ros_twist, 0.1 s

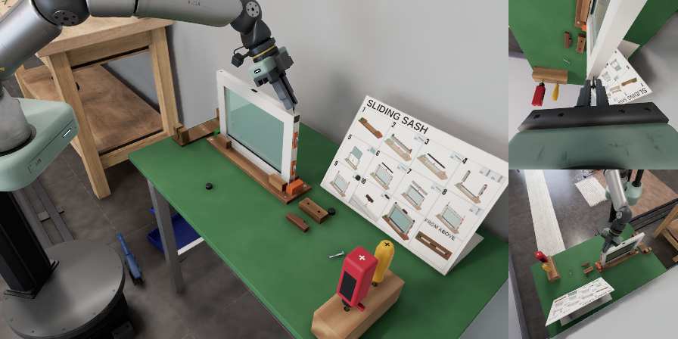R 775 121 278, 53 -20 -83, 34 94 -1, 9. Base. Camera 834 -702 742, -14 76 -63, 98 18 0

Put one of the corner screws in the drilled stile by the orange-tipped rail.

twist: {linear: {x: 0.001, y: 0.003, z: -0.027}, angular: {x: 0.00, y: 0.00, z: 0.00}}
gripper: {position: 0.006}
cmd_vel: {linear: {x: 0.000, y: 0.000}, angular: {z: 0.00}}
